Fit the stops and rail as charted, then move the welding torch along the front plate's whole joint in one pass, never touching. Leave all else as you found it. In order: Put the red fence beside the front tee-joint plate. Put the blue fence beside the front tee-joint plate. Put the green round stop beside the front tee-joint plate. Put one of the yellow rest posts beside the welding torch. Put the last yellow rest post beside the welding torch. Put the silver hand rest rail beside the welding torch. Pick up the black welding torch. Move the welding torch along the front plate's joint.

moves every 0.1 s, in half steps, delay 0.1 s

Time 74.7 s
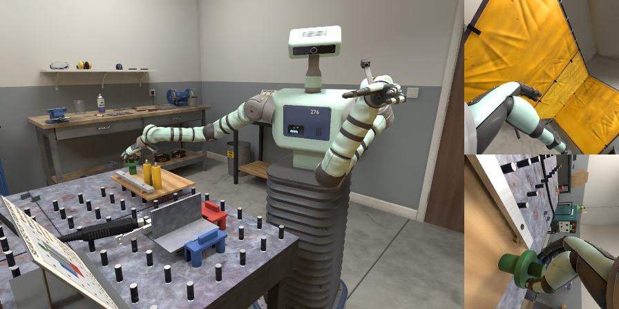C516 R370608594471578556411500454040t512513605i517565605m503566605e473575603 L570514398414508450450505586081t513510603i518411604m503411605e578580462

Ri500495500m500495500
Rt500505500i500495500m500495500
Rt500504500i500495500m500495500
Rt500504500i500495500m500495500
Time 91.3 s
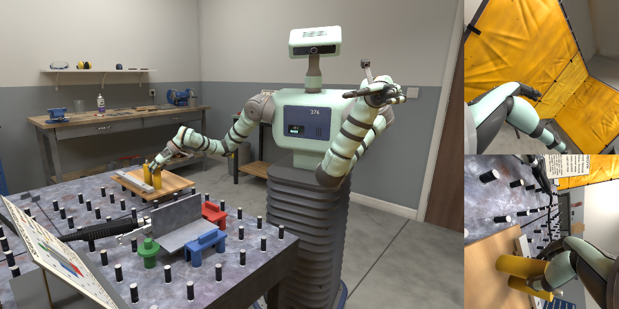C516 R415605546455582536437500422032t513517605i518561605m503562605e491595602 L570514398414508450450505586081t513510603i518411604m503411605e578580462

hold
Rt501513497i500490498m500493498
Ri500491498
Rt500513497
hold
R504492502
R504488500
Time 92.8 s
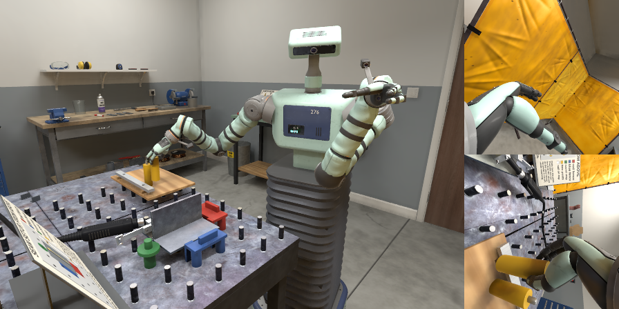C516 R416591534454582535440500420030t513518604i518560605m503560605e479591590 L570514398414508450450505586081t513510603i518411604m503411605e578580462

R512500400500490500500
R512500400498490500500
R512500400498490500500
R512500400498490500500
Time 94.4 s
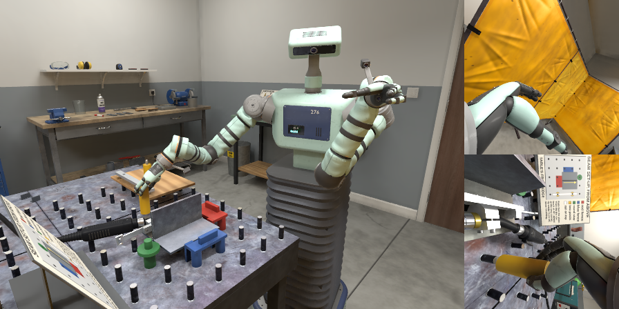C516 R420603485449582527454500411030t513518604i518560605m503560605e473591560 L570514398414508450450505586081t513510603i518411604m503411605e578580462

R502520498500500496500
R504518498
R504512500
R504510502
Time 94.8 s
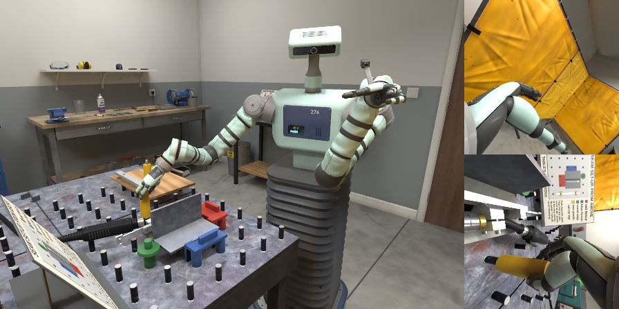C516 R420608484451583527454501411030t513518604i518560605m503560605e474592560 L570514398414508450450505586081t513510603i518411604m503411605e578580462

R504510502
hold
hold
R502494500
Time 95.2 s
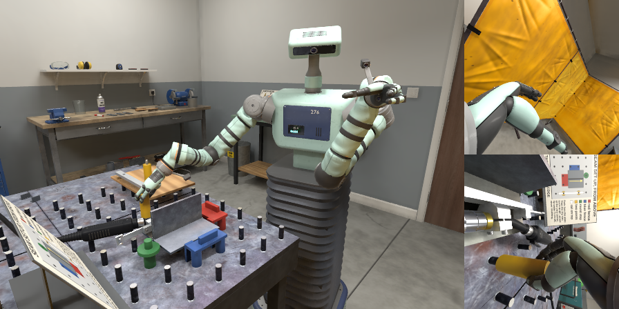C516 R420610484451583527454501411030t513518604i518560605m503560605e474593561 L570514398414508450450505586081t513510603i518411604m503411605e578580462

hold
R504498500
R504512502
R504528502
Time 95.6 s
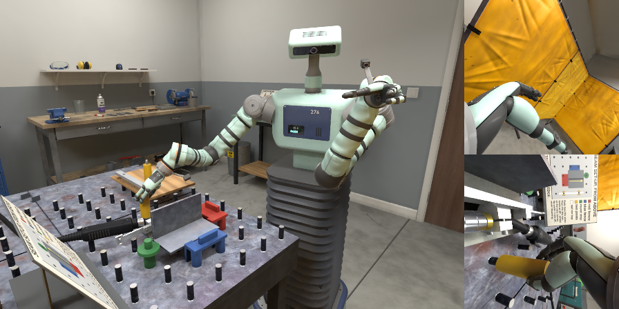C516 R420611484451583526454501411030t513518604i518560605m503560605e474593560 L570514398414508450450505586081t513510603i518411604m503411605e578580462

R502532500
R502530500t499513497m501495499
R504522502
R504516502
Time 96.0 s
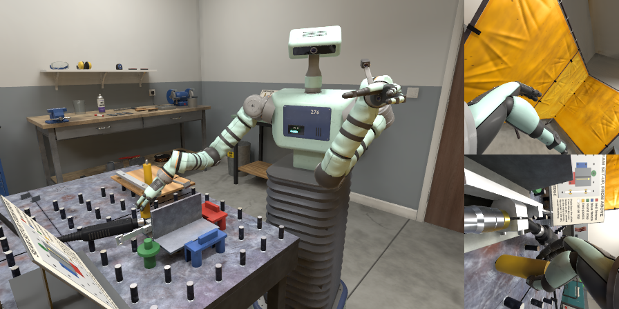C516 R420619484451583527454501411030t513518604i518560605m503561605e476594561 L570514398414508450450505586081t513510603i518411604m503411605e578580462

hold
hold
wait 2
R502498502t500507499i500496499m500497499
Rt501500500i500500501m500499500
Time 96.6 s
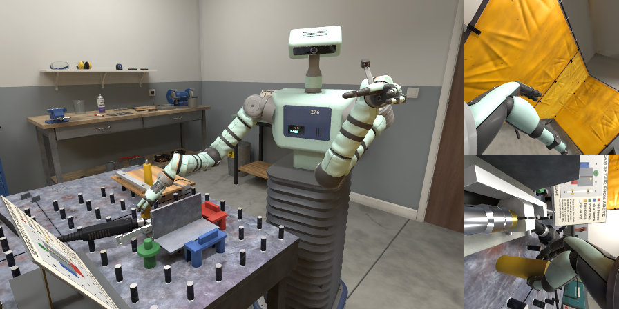C516 R420620484451583526454501411030t512518604i518560605m504561605e476595562 L570514398414508450450505586081t513510603i518411604m503411605e578580462

Rt500499500i500501500m500501500
R500498500t500499500i500502500m500502500
Rt500498500i500502500m500503500
Rt500498500i500503500m500503500
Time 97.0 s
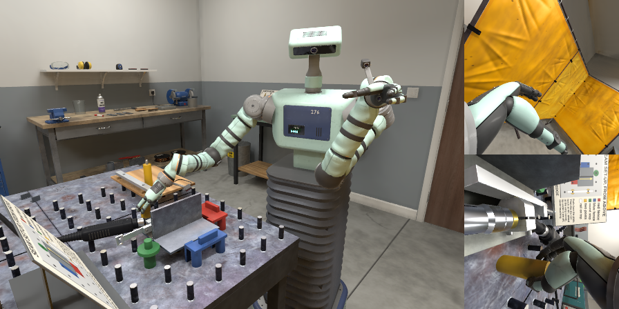C516 R420621484451583526454501411033t512515605i518561605m504562605e476595562 L570514398414508450450505586081t513510603i518411604m503411605e578580462

Rt500492500i500509500m500509500
Rt500490500i500509500m500509500
Rt500493500
Ri500504500
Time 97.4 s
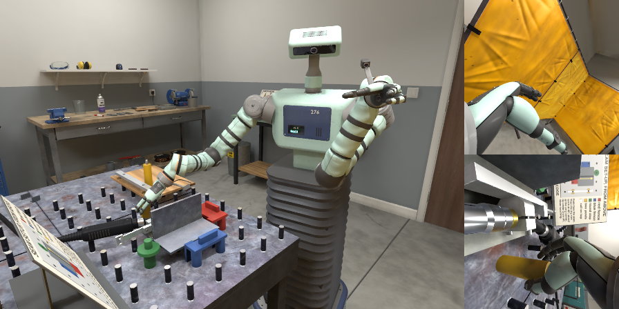C516 R420621484451583526454501411050t512507605i518570605m504571606e476595562 L570514398414508450450505586081t513510603i518411604m503411605e578580462

hold
hold
Rt500501500
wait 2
R502494502
R502482502
R502458500
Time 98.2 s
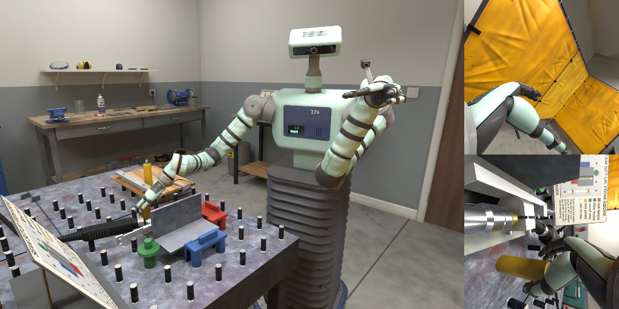C516 R420620484451583527454501411053t512507605i518572605m504572605e476595562 L570514398414508450450505586081t513510603i518411604m503411605e578580462

R501438508496506500500
R498424520490514499500
R496432533484520498500
R493454541479526496500
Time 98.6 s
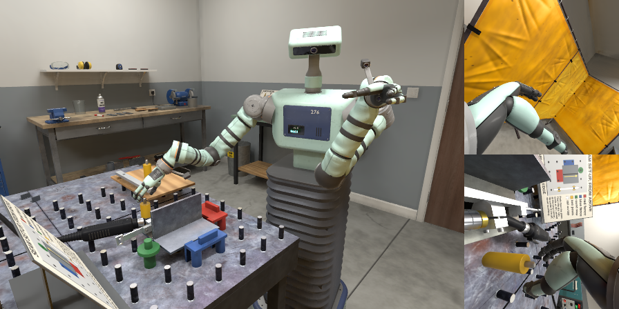C516 R419606488454585524446495416053t512507605i518572605m504572605e476594562 L570514398414508450450505586081t513510603i518411604m503411605e578580462

R491470545477528497500
R491480545477528497500
R491482545480530498500
R489482546480530498500
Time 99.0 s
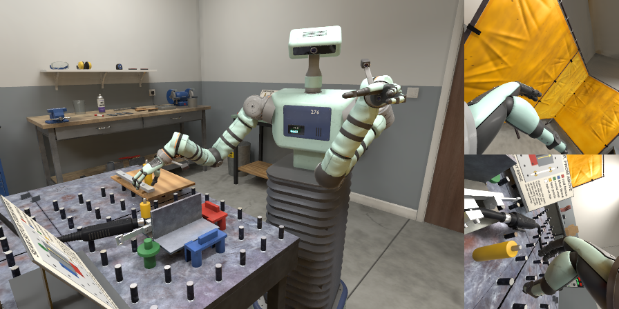C516 R417602497460590519431485429053t512507605i518572605m504572605e478596565 L570514398414508450450505586081t513510603i518411604m503411605e578580462

R491482543477528497500
R491482545477528497500
R491482545477530497500e515510510
R491482545478530499500
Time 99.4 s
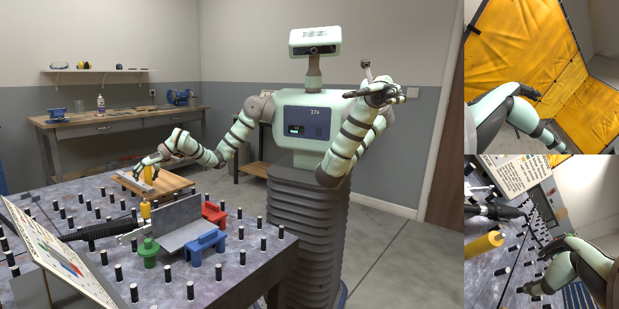C516 R415598507467594510416475452053t512507605i518572605m504572605e483600568 L570514398414508450450505586081t513510603i518411604m503411605e578580462

R491482545478528499500
R494482547479528496500
R492482547479530496500
R491482545477530497500
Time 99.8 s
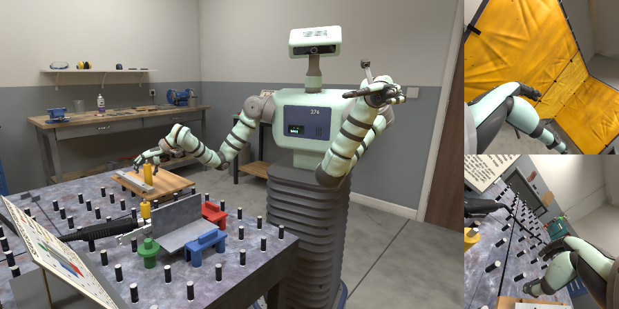C516 R412595517470596500407471476053t512507605i518572605m504572605e487602569 L570514398414508450450505586081t513510603i518411604m503411605e578580462

R492482547478528499500
R494482547478528499500
R494482547477530497500
R492482547479530496500
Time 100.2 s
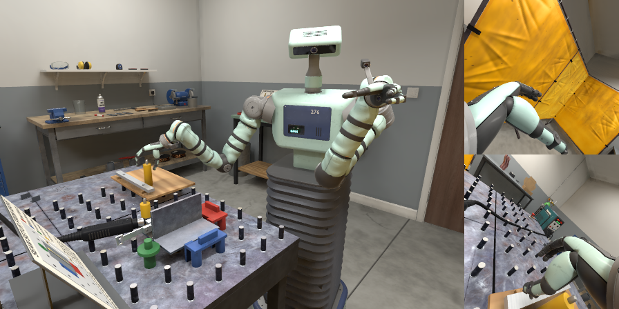C516 R411593526471595491404471499053t512507605i518572605m504572605e489604568 L570514398414508450450505586081t513510603i518411604m503411605e578580462

R492482547479528496500
R492482549477528497500
R492482549478528499500e499500490
R492482547478530499500e497498488
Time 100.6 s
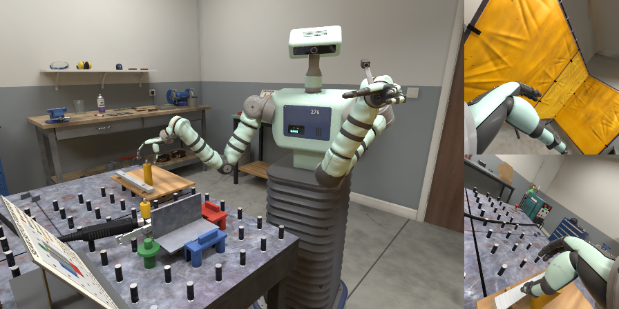C516 R408589537471594480406476524053t512507605i518572605m504572605e491605564 L570514398414508450450505586081t513510603i518411604m503411605e578580462

R492480549477530497500
R494480549479528496500
R494484547479528496500
R493488545477530497500
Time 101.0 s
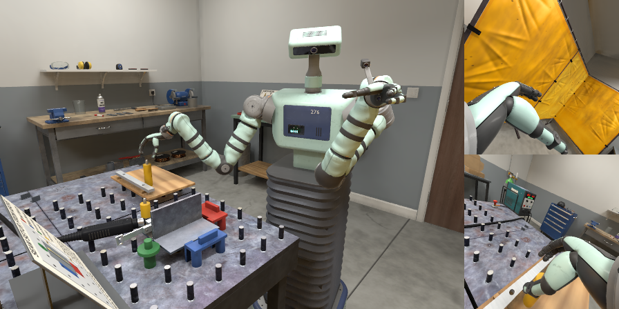C516 R406586548468590470414486550053t512507605i518572605m504572605e489604560 L570514398414508450450505586081t513510603i518411604m503411605e578580462

R493500543478530499500
R495516539480528498500
R497532529484522498500
R500540516488516497500e522514512
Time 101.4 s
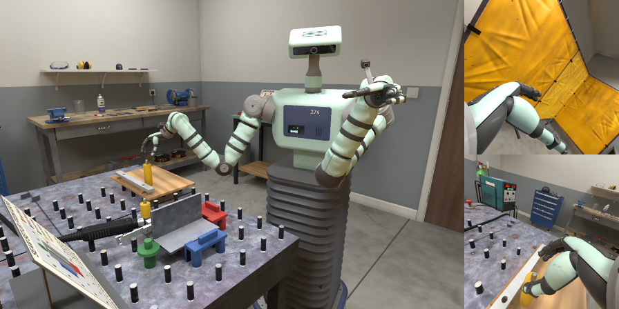C516 R404589556463585463426497567053t512507605i518572605m504572605e491605558 L570514398414508450450505586081t513510603i518411604m503411605e578580462

R503532508494510499500
hold
R502500500
R502496500
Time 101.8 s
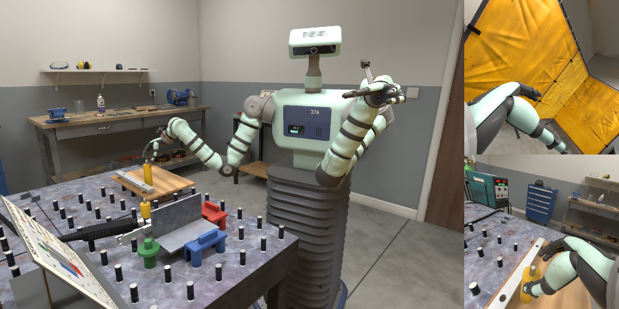C516 R404594557462584462429500571053t512507605i518572605m504572605e494606559 L570513398414508450450505586081t513510603i518411604m503411605e578580462

hold
R502502500
R498516496498500500500
R497528494
R498536496
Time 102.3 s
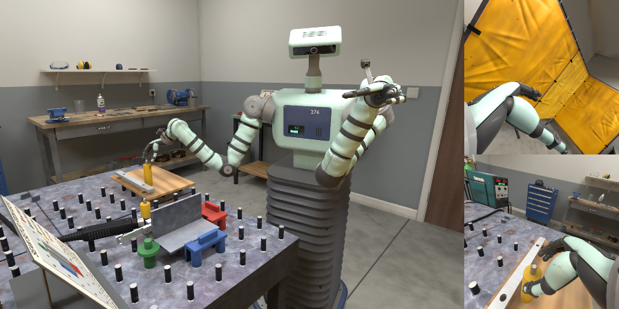C516 R403597556462584461429500571053t512507605i518572605m504572605e495607560 L570514398414508450450505586081t513510603i518411604m503411605e578580462

R500536498
R502528500
R502516500
R502504500
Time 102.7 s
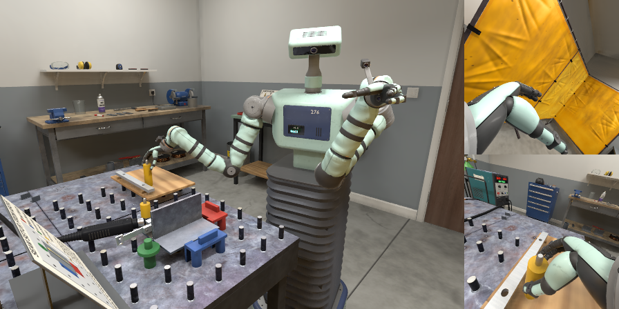C516 R402605556462584461429500571053t512507605i518572605m504572605e498609563 L570514398414508450450505586081t513510603i518411604m503411605e578580462

hold
hold
Rt500502500i500497500m500497500
Rt500505500i500495500m500495500
Rm500495500
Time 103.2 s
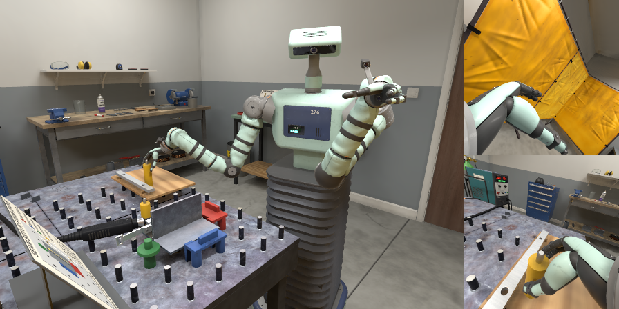C516 R402605556462584461429500571049t512508605i518570605m504570606e498609563 L570514398414508450450505586081t513510603i518411604m503411605e578580462

Rt500504500i500495500m500495500
Rt500504500i500495500m500495500
Rt500504500i500495500m500495500
Rt500504500i500495500m500494500
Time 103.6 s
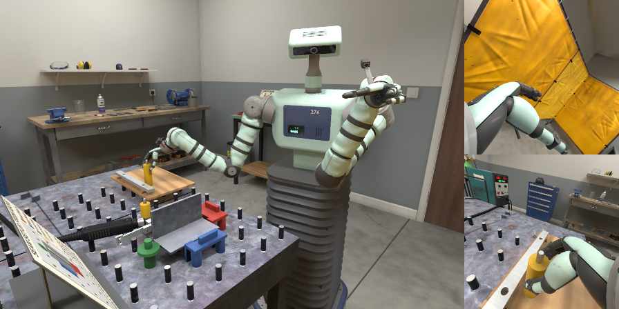C516 R402605556462584461429500571038t512513605i518564605m504564606e498609563 L570514398414508450450505586081t513510603i518411604m503411605e578580462

Rt500504500i500495500m500494500
Rt500504500i500495500m500494500
Rt500499500i500497500m500501500
Rt501505499m500498499
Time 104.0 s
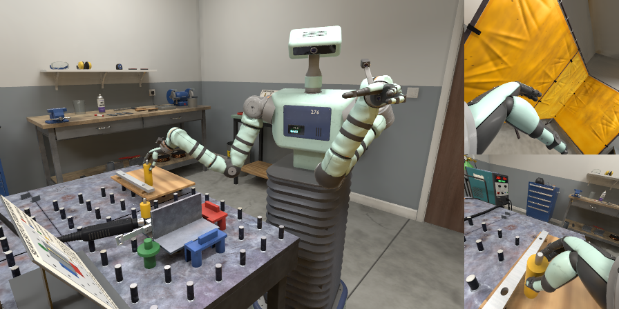C516 R402605556462584461429500571033t512515605i518560606m504560606e498609563 L570513398414508450450505586081t513510603i518411604m503411605e578580462

Rt501511498i499495499m500497498
Rt501515497i499492498m500494498
hold
Ri500490498m500493499
Rt501514498i500491498
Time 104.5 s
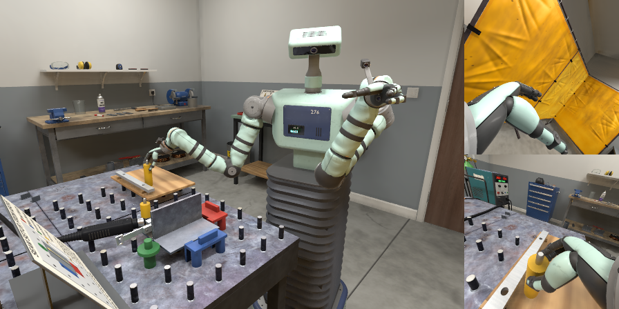C516 R402605556462584461429500571030t512517604i518560605m504560605e499609563 L570514398414508450450505586081t513510603i518411604m503411605e578580462

Rt501514497
R502494500m500494498
R502490500
R502484500
